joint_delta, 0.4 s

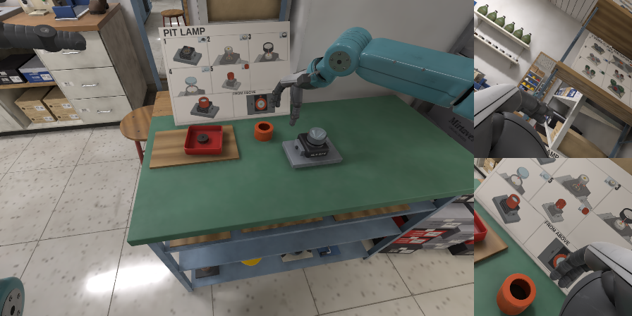R joints 102 55 -86 90 76 -56 34, 645 -282 112, -2 14 -99, 99 12 0, 78, tips 15 0 124, 21 93 125, 4 94 125. L joints 56 17 -8 142 30 -75 90, 514 103 401, 44 -90 -7, -86 -40 -31, 96, tips 15 12 123, 21 -106 124, 4 -106 125. Torso joints 184. Base. Camera 200 -21 455, 65 -18 -73, -27 -96 0

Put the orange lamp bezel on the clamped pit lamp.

R456410508370579545188501t500500500m500500500 L500500500500501500500500 B500500500
